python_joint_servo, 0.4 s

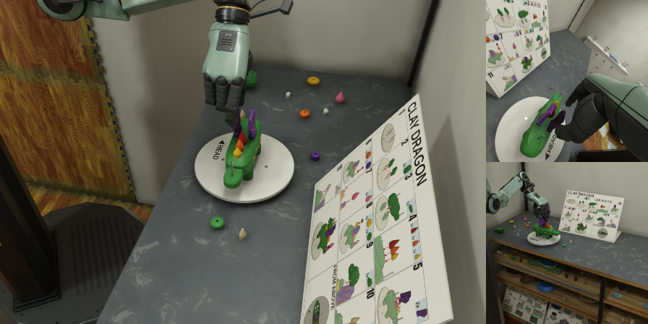R joints 24 16 88 -39 -106 89, 477 -310 173, 0 0 -100, -54 -84 0, 31, tips 19 21 148, 20 91 150, 8 52 89, -13 49 80. Torso joints 824. Base. Camera 251 -992 715, 24 68 -69, 94 -34 -1
arm.servo_j([0.411, 0.278, 1.532, -0.672, -1.857, 1.554])
arm.gripper.move(0.031)
arm.move_thumb(0.019, 0.021, 0.148)
arm.move_index(0.020, 0.091, 0.150)
arm.move_middle(0.008, 0.052, 0.089)
arm.move_ring(-0.013, 0.049, 0.080)
torso.move(0.824)
base.move(0.000, 0.000, 0.000)

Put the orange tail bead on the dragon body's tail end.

arm.servo_j([0.411, 0.284, 1.566, -0.681, -1.889, 1.527])
arm.move_thumb(0.019, 0.022, 0.148)
